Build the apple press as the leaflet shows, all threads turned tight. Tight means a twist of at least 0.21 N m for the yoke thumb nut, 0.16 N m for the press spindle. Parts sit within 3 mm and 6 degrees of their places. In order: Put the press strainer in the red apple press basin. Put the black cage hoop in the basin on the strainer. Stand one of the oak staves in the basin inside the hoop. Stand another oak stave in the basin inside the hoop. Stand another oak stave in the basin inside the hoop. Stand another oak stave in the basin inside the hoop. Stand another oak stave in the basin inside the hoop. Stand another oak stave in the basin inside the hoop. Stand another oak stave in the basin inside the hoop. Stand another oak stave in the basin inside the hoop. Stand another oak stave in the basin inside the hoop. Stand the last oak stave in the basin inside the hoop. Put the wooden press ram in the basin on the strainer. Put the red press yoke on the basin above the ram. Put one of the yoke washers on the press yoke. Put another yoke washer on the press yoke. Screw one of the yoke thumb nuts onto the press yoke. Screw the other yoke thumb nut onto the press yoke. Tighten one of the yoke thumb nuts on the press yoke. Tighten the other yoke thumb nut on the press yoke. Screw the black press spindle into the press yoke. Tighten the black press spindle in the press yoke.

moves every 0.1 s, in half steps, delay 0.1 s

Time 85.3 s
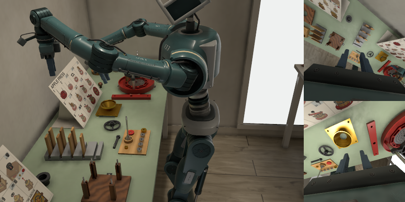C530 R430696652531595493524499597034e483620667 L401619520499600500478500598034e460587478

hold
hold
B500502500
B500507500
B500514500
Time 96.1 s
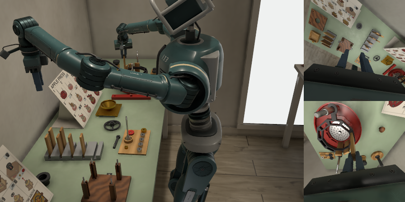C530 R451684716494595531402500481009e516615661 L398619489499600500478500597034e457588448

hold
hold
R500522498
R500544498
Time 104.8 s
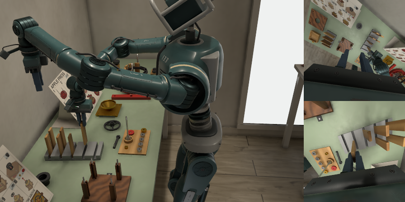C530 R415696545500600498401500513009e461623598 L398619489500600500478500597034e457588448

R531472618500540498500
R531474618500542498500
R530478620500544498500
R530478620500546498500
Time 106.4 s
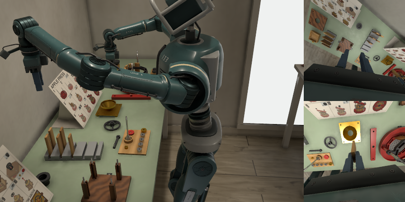C530 R441677647499600499502501600009e513612660 L398619489499600500478500597034e457587448

R529480618500550500500
R529482618500546500500
R531484618500544500500
R532486620502542500500
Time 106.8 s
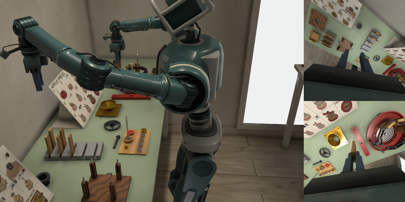C530 R448673673499600499537502593009e522612662 L398619489499600500478500597034e457587448

R530488620502540500500
R529494616500536500500
R523512599500528500500
R518534578502522500500
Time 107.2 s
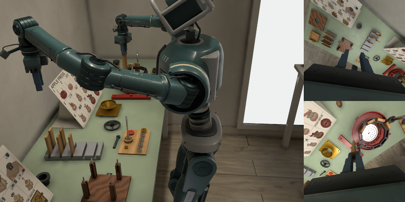C530 R455671698498600498562502578009e521613662 L398619489499600500478500597034e457587448

R508546543
R502548516
R498530500
R498510499500500500500
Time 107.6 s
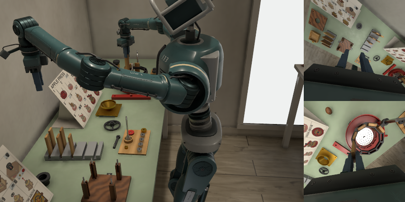C530 R457681706499600500568501574009e516616661 L398619489499600500478500597034e457587448

hold
hold
hold
R501504498
R501508494
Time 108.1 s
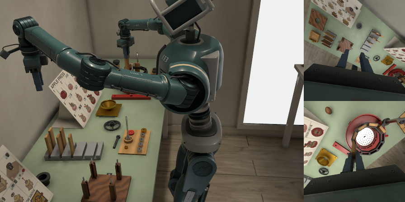C530 R456681706499600499568501573009e516616661 L398619489499600500478500597034e457587448

R501510494500500498500
R499510496
R500510498
R500510498
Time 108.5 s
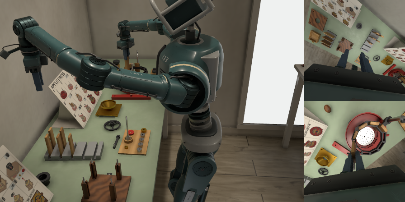C530 R456683705500600499568501573009e516616661 L398619489499600500478500597034e457587448

R500510498e498496499
R500510500
hold
R500504500
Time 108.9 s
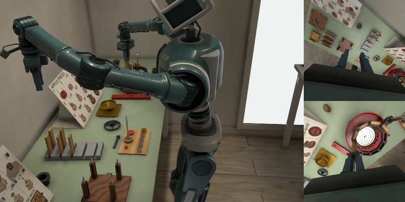C530 R457685705500600499568501573009e515616661 L398619489499600500478500597034e457587448

hold
hold
R500520498
R500542498
R498552499
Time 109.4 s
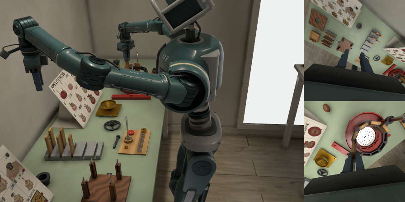C530 R457687705500600499568501573009e515617661 L398619489499600500478500597034e457587448

R498552500
R498552499
R498550499
R498540499
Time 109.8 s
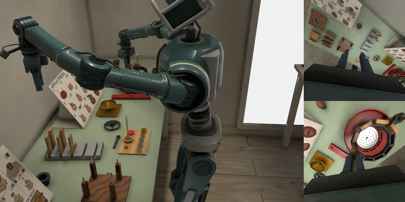C530 R457699705500600499568500573009e511623659 L398619489499600500478500597034e457587448

R500528498
R498520499
R498516499
R498516499
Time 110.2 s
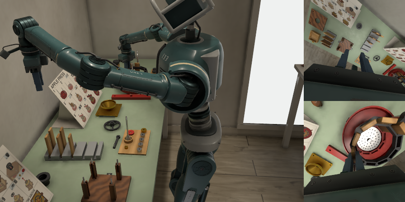C530 R457705705500600500568500573009e509625658 L398619489499600500478500597034e457587448

R498514499
R498510499
hold
hold
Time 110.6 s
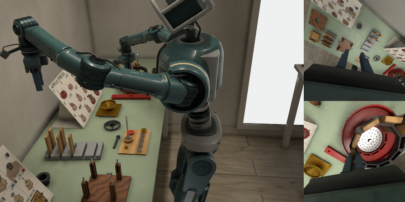C530 R457708705500600500568500573009e508627657 L398619489499600500478500597034e457587448

hold
R500500500500500500500
hold
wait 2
R500500500500500500525
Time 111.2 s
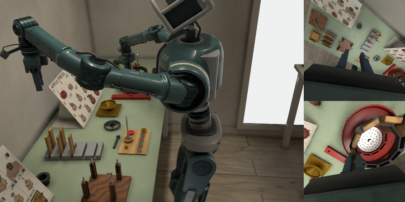C530 R457708705500600500568500573009e508627657 L398619489499600500478500597034e457587448

hold
hold
R500500502
hold
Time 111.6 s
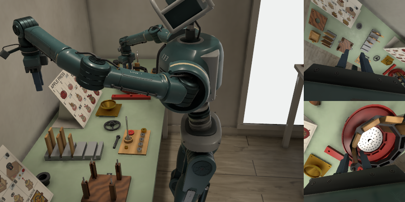C530 R457708705500600500568500573034e508627657 L398619489499600500478500597034e457587448

hold
R500490498 L499510506500504502500
R500464498 L499532521499516504500
R499434496500500502500 L498556535499530506500
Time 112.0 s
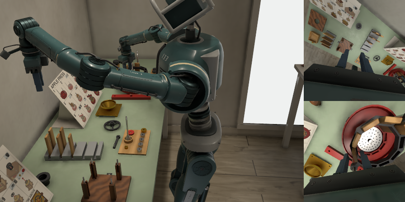C530 R456706705500600500568500573034e508626658 L398620490498600500480500598034e457587448

R500410490 L499576548500544510500
R499400476 L498584554501554514500
R497400453 L496584554502560516500
R495410433 L496580552504560516500
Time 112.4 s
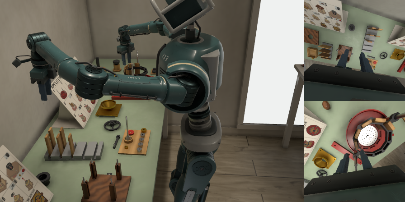C530 R456687701499600500568501573034e517618661 L398637501490600502514500599034e455594447

R493422417 L498576552506560515500
R491436406 L497572550507560515500
R491448397 L499572549509560512500
R491458391 L499572549511560512500
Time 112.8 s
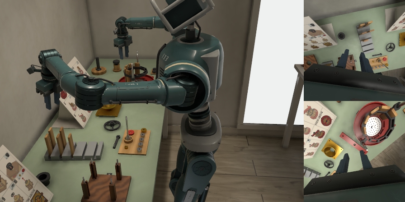C530 R454671683499600500568501573034e526614663 L397653512482598512556500583034e453603446

R490466387 L501572551513560511500
R490474385 L501572549512560509500
R488478384e481488496 L501574551514560509500
R488482388e476484495 L502578553514560507500
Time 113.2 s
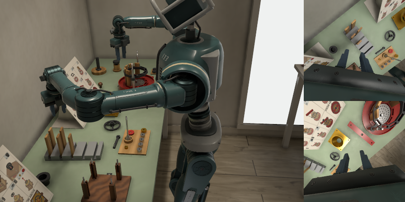C530 R452664659499600501568500573034e528613663 L397668523484595528587499550034e452613446

R490486396500500498500 L504586554515560505500
R491490410 L506590552515558503500
R493492432 L506592542513550503500
R496496456 L503584530509536502500
